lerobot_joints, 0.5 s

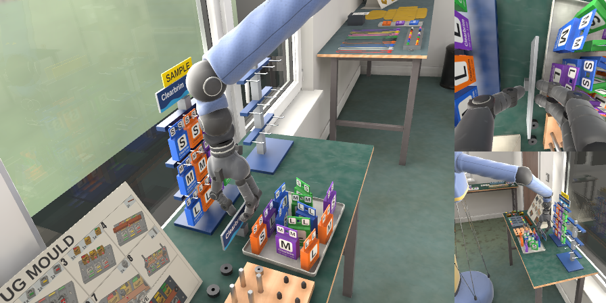R joints 81 16 -117 72 -63 4 -41, 808 -76 76, -11 -1 -99, -98 -16 11, 19, tips 0 -22 176, 15 20 178, -15 20 178. Torso joints 916. Base. Camera 325 494 692, 57 -65 -50, -80 -59 -13
{"j1.pos": 80.6, "j2.pos": 15.9, "j3.pos": -116.9, "j4.pos": 72.1, "j5.pos": -63.1, "j6.pos": 4.5, "j7.pos": -40.9, "grip.pos": 13, "thumb_x.pos": 0.0, "thumb_y.pos": -21.7, "thumb_z.pos": 176.2, "index_x.pos": 15.2, "index_y.pos": 20.1, "index_z.pos": 178.3, "middle_x.pos": -15.2, "middle_y.pos": 20.0, "middle_z.pos": 178.3, "t1.pos": 916.3, "forward.pos": 0.0, "left.pos": 0.0, "turn_left.pos": 0.0}

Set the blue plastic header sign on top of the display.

{"j1.pos": 80.6, "j2.pos": 16.0, "j3.pos": -116.9, "j4.pos": 72.2, "j5.pos": -63.0, "j6.pos": 4.4, "j7.pos": -40.8, "grip.pos": 3, "thumb_x.pos": 0.0, "thumb_y.pos": -13.6, "thumb_z.pos": 177.0, "index_x.pos": 15.2, "index_y.pos": 11.0, "index_z.pos": 178.4, "middle_x.pos": -15.2, "middle_y.pos": 10.9, "middle_z.pos": 178.4, "t1.pos": 916.3, "forward.pos": 0.0, "left.pos": -0.1, "turn_left.pos": 0.0}
